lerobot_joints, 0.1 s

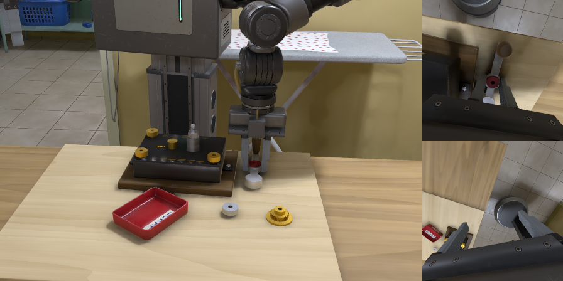R joints 144 23 -126 115 -59 40 -136, 457 -192 1138, 1 1 -100, -73 -68 -1, 110. L joints 112 46 -126 117 -65 1 -15, 473 339 905, 7 1 -100, -12 99 0, 27. Torso joints 711. Base. Camera 1326 458 1390, -87 -22 -45, -25 97 1
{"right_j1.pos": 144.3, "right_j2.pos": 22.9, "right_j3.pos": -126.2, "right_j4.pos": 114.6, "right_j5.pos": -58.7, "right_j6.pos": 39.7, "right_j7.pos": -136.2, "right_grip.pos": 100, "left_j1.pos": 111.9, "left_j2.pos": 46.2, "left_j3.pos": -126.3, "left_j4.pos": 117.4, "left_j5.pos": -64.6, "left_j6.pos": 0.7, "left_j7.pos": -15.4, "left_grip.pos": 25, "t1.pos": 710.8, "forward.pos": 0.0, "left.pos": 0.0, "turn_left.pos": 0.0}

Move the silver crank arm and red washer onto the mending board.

{"right_j1.pos": 144.3, "right_j2.pos": 22.9, "right_j3.pos": -126.2, "right_j4.pos": 114.6, "right_j5.pos": -58.7, "right_j6.pos": 39.7, "right_j7.pos": -136.2, "right_grip.pos": 100, "left_j1.pos": 111.9, "left_j2.pos": 46.2, "left_j3.pos": -126.3, "left_j4.pos": 117.4, "left_j5.pos": -64.6, "left_j6.pos": 0.7, "left_j7.pos": -15.4, "left_grip.pos": 35, "t1.pos": 710.8, "forward.pos": 0.1, "left.pos": 0.0, "turn_left.pos": 0.0}
